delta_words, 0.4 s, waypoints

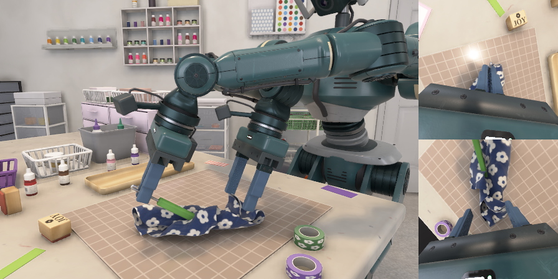R 55 208 485, -35 93 -12, -31 0 95, 70. L -108 182 434, -42 91 -1, -27 -11 96, 5. Base. Camera 271, 0 21 98, 100 1 0

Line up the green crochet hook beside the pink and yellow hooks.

R left 17 down 2 near 16 tipnear 8 tipright 3 close 4 L right 0 close 5 B500500500
